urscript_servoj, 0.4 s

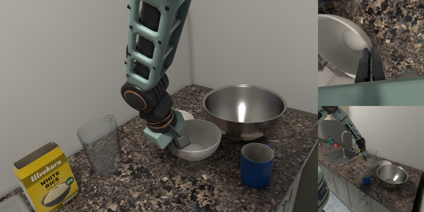R joints -45 46 -11 102 -20 33 14, 517 277 107, 21 -24 -95, -61 73 -31, 3. Torso joints 305. Camera 32 294 520, 88 3 -48, -3 -99 -12
servoj([-0.7878, 0.7948, -0.1889, 1.7852, -0.3418, 0.5774, 0.2455])
rq_move(246)
set_torso([0.305])

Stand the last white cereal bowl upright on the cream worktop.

servoj([-0.8313, 0.9253, -0.2118, 1.7674, -0.3502, 0.4758, 0.3191])
rq_move(255)
